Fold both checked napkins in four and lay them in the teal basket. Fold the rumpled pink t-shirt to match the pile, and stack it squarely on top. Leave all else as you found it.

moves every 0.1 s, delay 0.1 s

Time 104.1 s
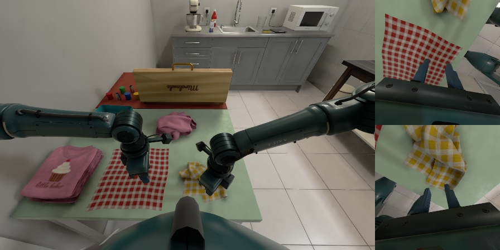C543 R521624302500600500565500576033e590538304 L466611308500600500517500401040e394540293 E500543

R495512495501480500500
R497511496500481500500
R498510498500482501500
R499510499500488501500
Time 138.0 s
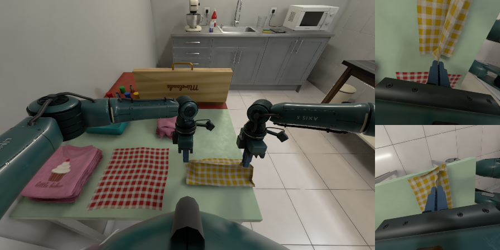C543 R553619324500597476499476403002e609541292 L499618327500597477499477403002e432550309 E500543

R501516515491500500500 L499517509491500500500
R501517515491500500500 L499518508491500501500
R501518515491500500500 L500519506491500501500
R501519515491500500500 L500520505491500501500
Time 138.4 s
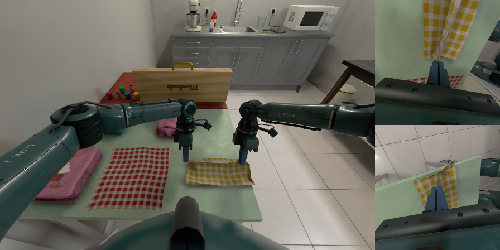C543 R553626330500593463500463407002e600546298 L499625332500593464499464407002e440556308 E500543

R501518513491500500500 L499519503491500500500
R500512508 L499512502
R500504503
L500500500
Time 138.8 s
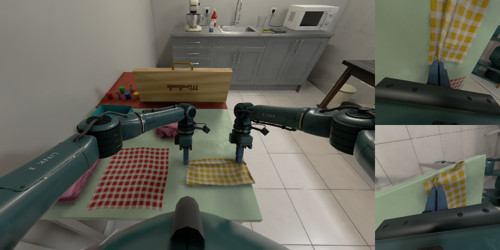C543 R553633335500588452500452412002e590553302 L499632333500588453499453412002e450562306 E500543

R501499501500500500500
R501500501
hold
hold
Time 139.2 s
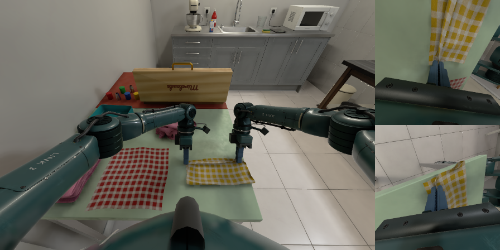C543 R553632336500588453500453412002e590553303 L499632333500588453499453412002e450562306 E500543

R500500500500500500510 L500500500500500500510
R500500500500500500508 L500500500500500500508
L500500501
R500500501
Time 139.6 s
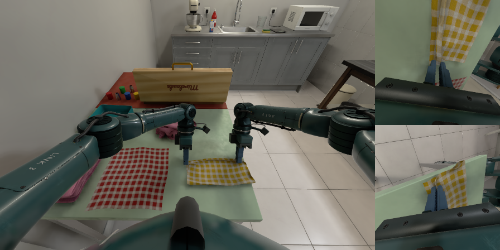C543 R553633336500588453500453412002e590553303 L499632333500588453499453412010e450562306 E500543

hold
R500500500
R500500500500500500510 L500500500500500500510
R500499501
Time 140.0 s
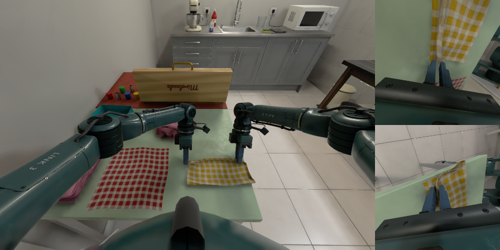C543 R553633336500588453500453412010e589553303 L499632333500588453499453412010e450562306 E500543

R500499503501500500508 L500499502500500500512
R500498507505500500500 L500498507504500500500
R500498511509500500500 L500498512509500500500
R500496513511500500500 L500496513512500500500e488487505
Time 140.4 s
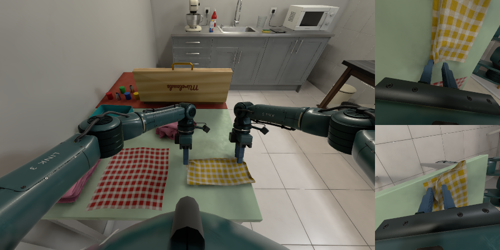C543 R553632337500589455500455411022e590553302 L499632335500589455499455411022e450561306 E500543

R500495512512499500506 L500494512512499500506e485486504
R500492508512496500500 L499492508512496501500
R499490502511493501504 L497490504511493501504
R500486500511492501500 L495486501511492501500
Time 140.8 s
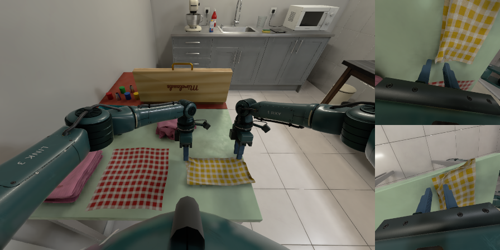C543 R553630342500596471502471404028e594549301 L499630339500596471502471404028e443556308 E500543

R500482500511492501504 L494482499511491501504
R500478499511491501500 L492478498510491501500
R500476498510491502504 L490476498510491501504
R500473498510491502500e517481489 L488473498510491501500
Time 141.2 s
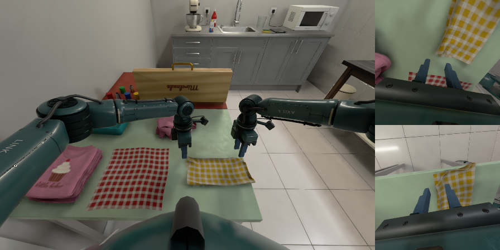C543 R553623341501599487515487402036e602543297 L496623339501599487514487402036e433550309 E500543

R500473498510492501500 L488472498510492501500e478476498
R500482498506495500500 L491482498506495501500e486484498
L497494499502498501500
R500500501
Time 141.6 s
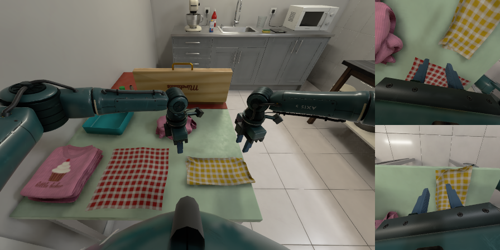C543 R553613341500600500526500403040e608536293 L492613338500600500525500403040e424542308 E500543

hold
R501499500 L500500499500499500500
R507497503500502500500 L503503495500492500500
R513493506500503500500 L507507492499485500500
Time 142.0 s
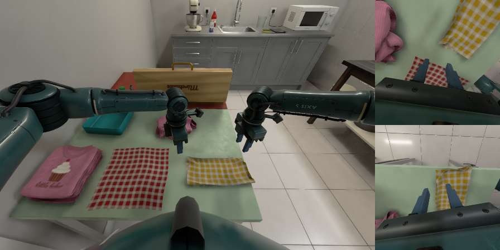C543 R553613341501600499526499403040e608536293 L492613338500600500526500403040e424542308 E500543

R516491508500504500500 L510508490499481499500
R516491507500504500500 L509508490500480499503
R516492507500504500500 L508508490500480500500
R517491508500504500500 L508509490500480500500
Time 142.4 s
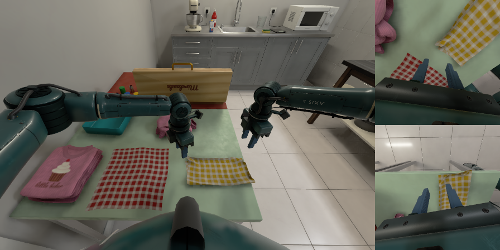C543 R559609344500600499521499402040e610535291 L495616334501600500549499413043e425544308 E500543

R516491508500504500500 L508509491500480499500e505503501
R516491508500504500500 L507509491499481499500
R516491507500504500500 L507508492499481499500
R516491507500504500500 L507509493500480500500
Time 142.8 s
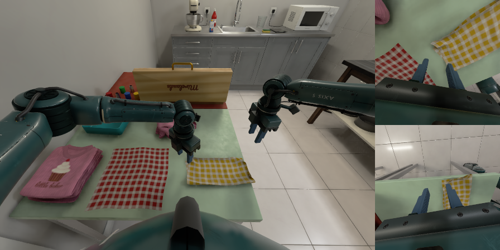C543 R566605347500600499515499401040e612534289 L498619330501600499572499431043e427546308 E500543

R516492508500504500500 L506508494500480500500
R516492508500504500500 L505509494500480499500
R516491507500504500500 L504509495500480499500
R516491507500503500500 L504509495499481500503
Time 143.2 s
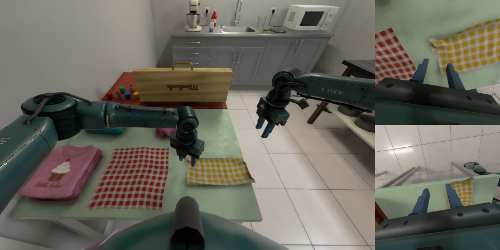C543 R573602350500600499509499400040e613533288 L501623328502600500589498455043e429549308 E500543

R516491508500504500500 L504509496499481500500e504503500
R516492508500504500500 L503509497500480499500
R516492508500504500500 L502509499500480499500
R515492507500504500500 L502509499500482499500
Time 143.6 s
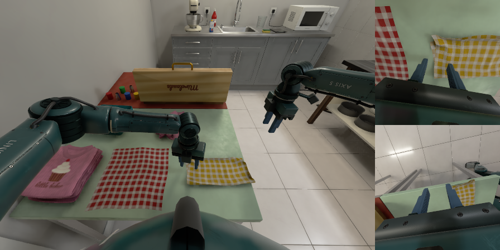C543 R579598353500600499503499400040e614532287 L502627326503600500598497482046e430551308 E500543

R509495504 L502509500500489500500
R503498501 L501509499
L501510500500499500500
R500500500 L501510500
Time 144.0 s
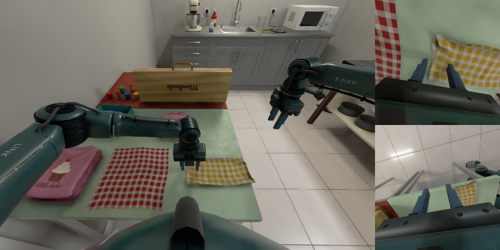C543 R583596355499600499500499400040e614532287 L503631326503600500600497499046e431554308 E500543

L501510500
L500509500
L500506500
hold
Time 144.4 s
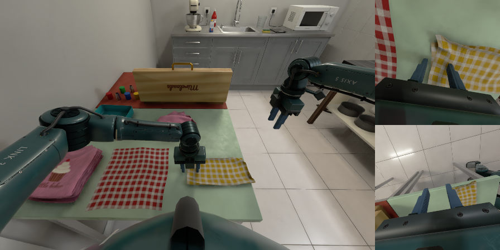C543 R584596355500600499500499400040e614532286 L503635326503600500600497500046e432557307 E500543

hold
L500501500500500500497
hold
L500501500500500500497
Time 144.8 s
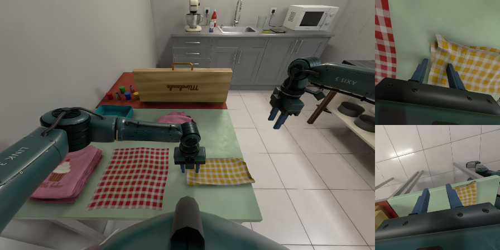C543 R584596355500600499500499400040e614532287 L503635326503600500600497500044e432557307 E500543

hold
L500501500500500500497
hold
L499501500500501500497
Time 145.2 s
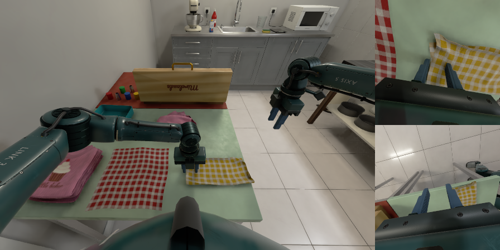C543 R584596355500600499500499400040e614532287 L503635326503600500600497500038e432557307 E500543

hold
L499501500500500500497
hold
hold
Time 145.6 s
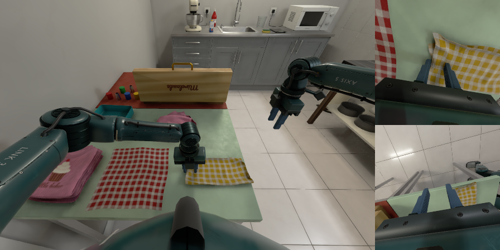C543 R584596355500600499500499400040e614532287 L503635326503600500600497499032e432557307 E500543

L499501500500500500497
hold
L499501500500500500497
hold
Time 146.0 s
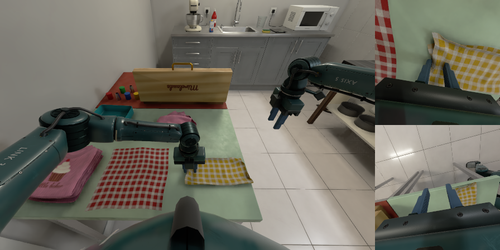C543 R584596355500600499500499400040e614532287 L503635326504600500600496499029e432557307 E500543

L500501500500500501497
hold
L499501500499500500497
hold
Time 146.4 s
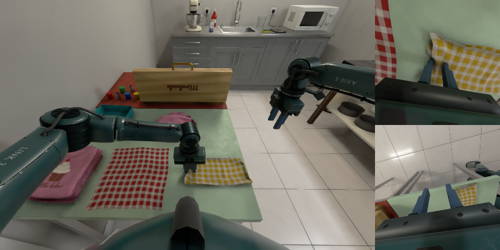C543 R584596355500600499500499400040e614532287 L503635326503600500600497499023e432557307 E500543

L499501500500500500500
hold
L500501500500500501497
L499501500500500501496
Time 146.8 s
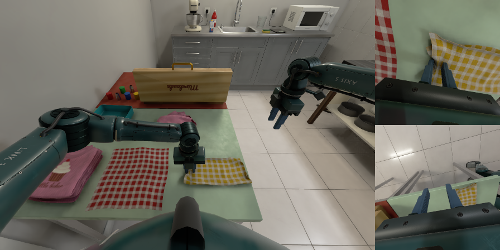C543 R583596355500600499500499400040e614532287 L503635326504600500600496499020e431557307 E500543

L499501500500500500500
hold
hold
hold
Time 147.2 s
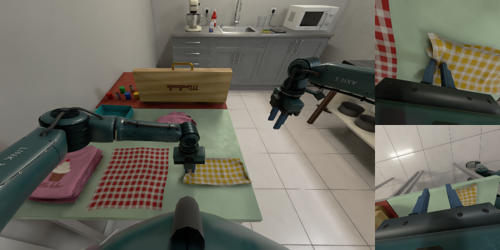C543 R583596355500600499500499400040e614532287 L503635326504600500600496500016e431557307 E500543

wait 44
L500501500500500500497
L499501500500500500508
L499501500500500501497
hold
hold
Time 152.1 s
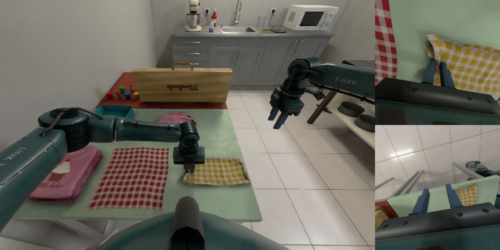C543 R584596355500600499500499400040e614532287 L503635326503600500600497500014e431557307 E500543

L500501500500500500497
hold
hold
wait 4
L500501500500500500497
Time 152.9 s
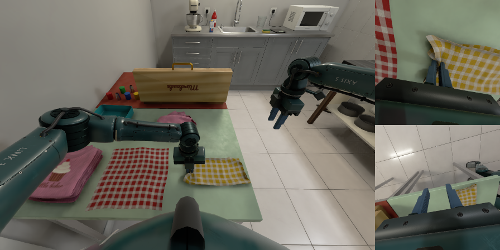C543 R584596355500600499500499400040e614532287 L503635326503600500600497500007e431557307 E500543

L500500500
hold
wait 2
L501496500
L503491500500500500505
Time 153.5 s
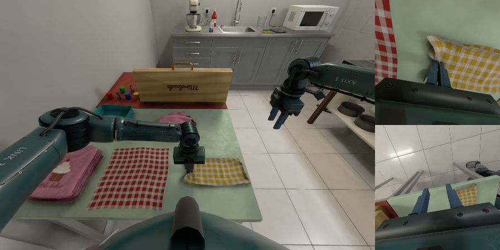C543 R584596355500600499500499400040e614532287 L503635326503600500600497500004e431557307 E500543

L504488500
L504488500
L503489500
L503490500
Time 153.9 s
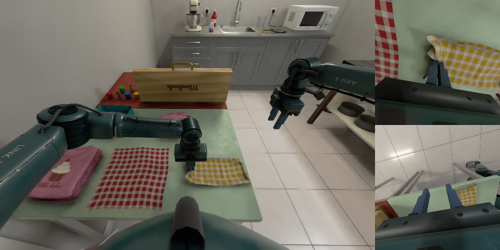C543 R584596355500600499500499400040e614532286 L504630326503600500600497500004e432555308 E500543

L502493500
hold
hold
hold
L485499500e487494499
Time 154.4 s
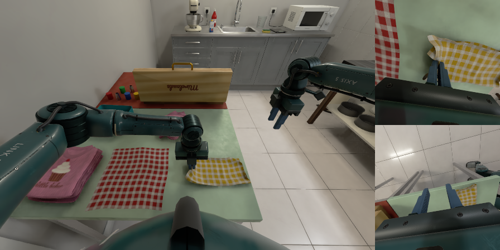C543 R584596355500600499500499400040e614532286 L505628326503600500600497499004e432554308 E500543

L470498499500500501500
L465497499
L469497498
L473495499500500501500
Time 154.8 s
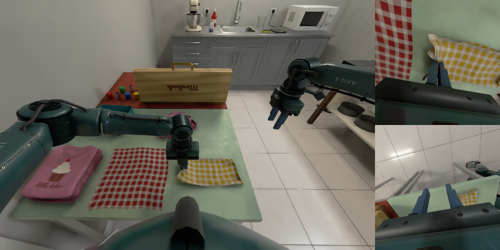C543 R584596355500600499500499400040e614532287 L495627325503600500600497499004e424552307 E500543

L476495499
L480495499500500501500
L484495499
L487495499499500502500
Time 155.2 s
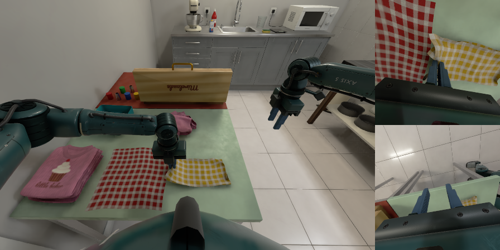C543 R584596355500600499500499400040e614532287 L485625325502600500600498499004e414550304 E500543

L490494499
L493494500500500501500e495492499
L496494500
L500494500
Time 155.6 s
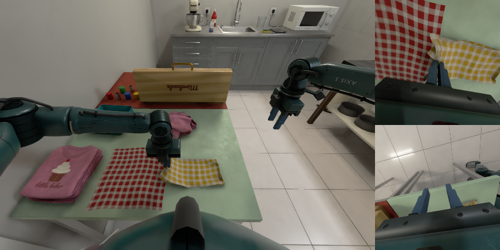C543 R584596355500600499500499400040e614532286 L480623324500600500600500499004e411548303 E500543

L504493500
L508492500
L512491500
L516491500
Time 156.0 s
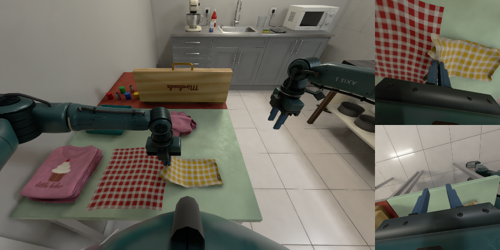C543 R584596355500600499500499400040e614532286 L482620324500600500600500499004e412546303 E500543

L519491500
L523491500
L525491500
L517494500
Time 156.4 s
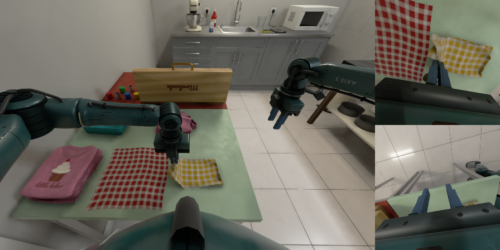C543 R584596355500600499500499400040e614532286 L490616324500600500600500499004e418545306 E500543

hold
hold
hold
hold
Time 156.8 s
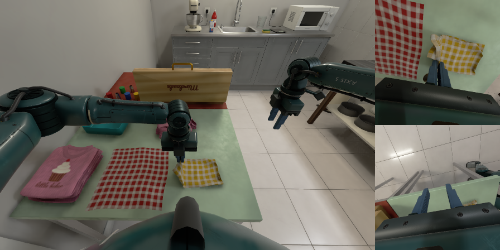C543 R584596355500600499500499400040e614532286 L494614324500600500600500500004e422545307 E500543

L509501500500499502500
L519501500500499504500
L523502499500499505500
L522504499500498505500e531499505
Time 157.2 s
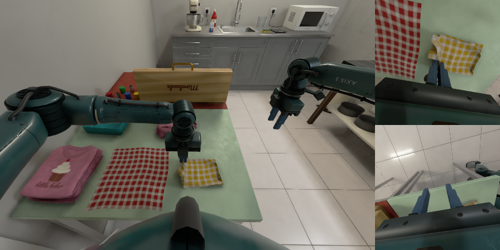C543 R584596355500600499500499400040e614532287 L498615324497600500600503500004e427545308 E500543

L521505500500498505500
L520505500500498505500
L520507500499499504500
L520509500499499504500
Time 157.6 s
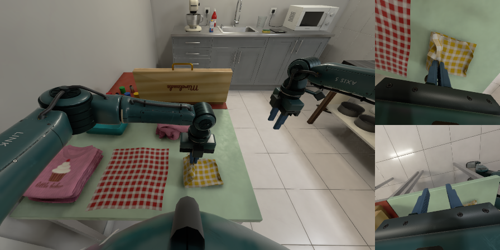C543 R583596355500600499500499400040e614532287 L507617324490599500599510503004e440546310 E500543

L520511501500498505500
L519513501501498505500
L517514501500499505500
L514514501500499504500
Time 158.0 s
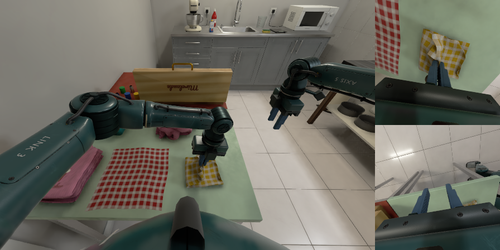C543 R583596355500600499500499400040e614532287 L515621325483599499598517505004e453549309 E500543

L512513501500499503500
L510512501500499503500
L509512501500499503500
L508512500500499502500
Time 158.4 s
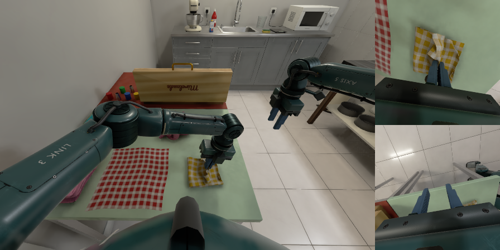C543 R584596355500600499500499400040e614532287 L520627325478597498597522507004e463553306 E500543

L506512500500499502500
L504511500501499502500
L502507500
hold
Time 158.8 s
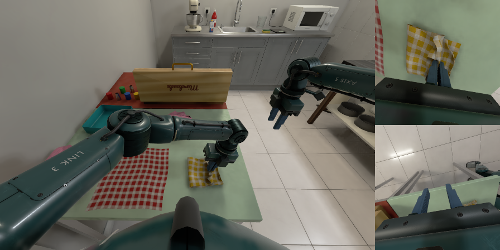C543 R583596355500600499500499400040e614532287 L523632325474597498596526508004e469556304 E500543

hold
hold
L500500500500500500510
L501500500499500501516
L502499500
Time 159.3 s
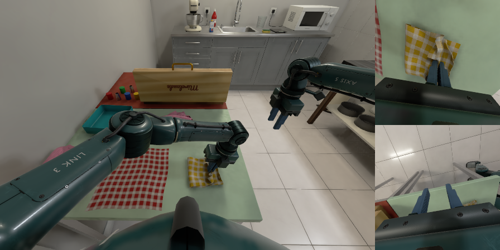C543 R583596355500600499500499400040e614532286 L523632325474597498596526508006e469556304 E500543

L503499499500500499507
L506498500501500496500
L509498501501500494500
L513497501501500493500e498496502
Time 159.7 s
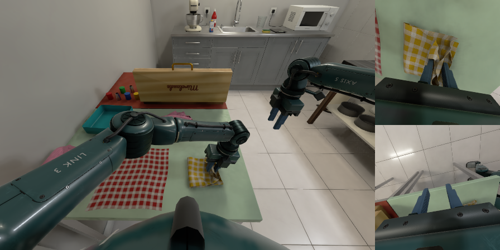C543 R584596355500600499500499400040e614532287 L525632325476597498597524508022e469556303 E500543

L515497501500500492504e500495502
L514496501500500492500e495498501
L510496501501500492506e492499503
L505494500501501494500
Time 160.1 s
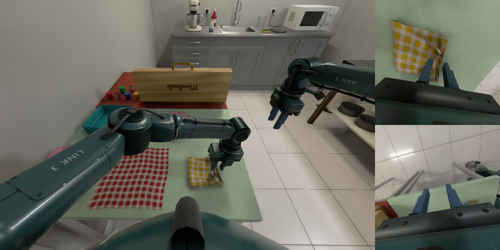C543 R583596355500600499500499400040e614532286 L530630326487599499599513508026e468555304 E500543

L501491501500501496506
L498487500500501497500
L496484500500501497506
L494480500500501497500
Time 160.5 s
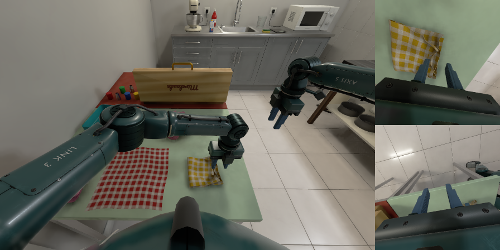C543 R583596355500600499500499400040e614532286 L531626326494600499600506507038e464553306 E500543

L492478499500501497506
L489475499500501497500
L487476499500501497500
L492484500
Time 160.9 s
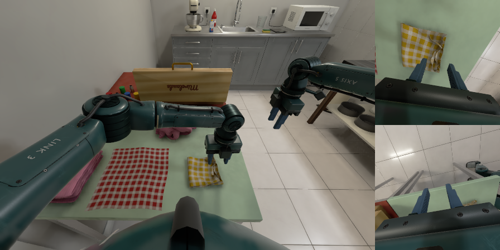C543 R583596355500600499500499400040e614532286 L528617325498600500600502506050e456549309 E500543

L497495500
hold
hold
L485508500500500499500
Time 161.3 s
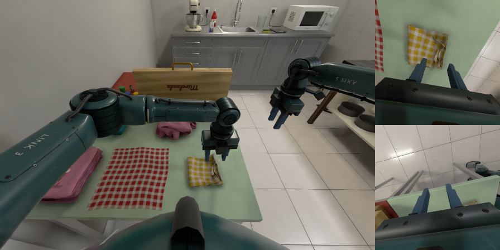C543 R583596355500600499500499400040e614532286 L526613325500600500600500505050e453547309 E500543

L471516500e471504502
L465519500500500498500e465505501
L468518499e468506499
L473517499500500498500e472507498
